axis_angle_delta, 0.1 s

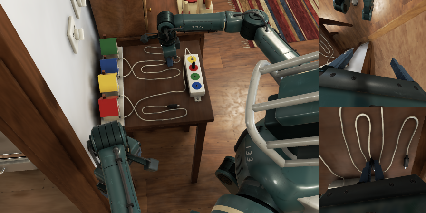R 557 -281 789, -3 -3 -100, 66 -75 0, 12. L 369 253 1006, 0 0 -100, 0 100 0, 110. Base. Camera 117 426 1769, 31 -44 -84, -85 -52 -4

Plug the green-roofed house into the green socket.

right position: -0.2 -0.1 3.8; rotation: 0.80 -0.59 0.14 7.1; gripper: 0.0
left position: 0.0 0.0 0.0
base: 0.0 0.0 0.0
